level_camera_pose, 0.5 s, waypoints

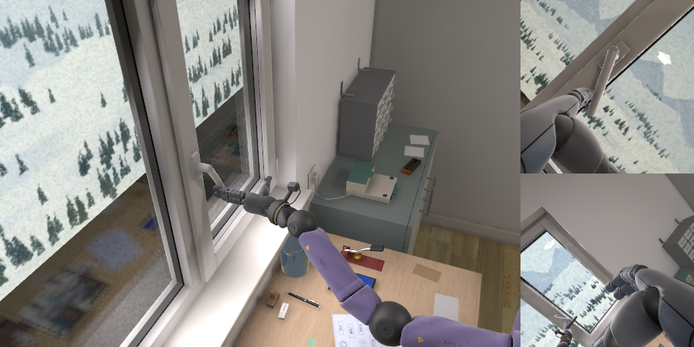R 674 535 916, -94 7 -35, -34 5 94, 83, tips 17 -11 104, 26 92 107, 7 92 107. L -63 702 957, -17 0 99, 99 -1 17, 83, tips 17 11 104, 26 -131 83, 7 -130 83. Camera 1999, -3 58 82, 100 5 0
R669634479406507465466505594083t500500500i500500500m500500500 L484676489483500599599499517083t500500500i500500500m500500500

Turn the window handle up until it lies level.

L491663496496496600600508504083i500508509m500508509
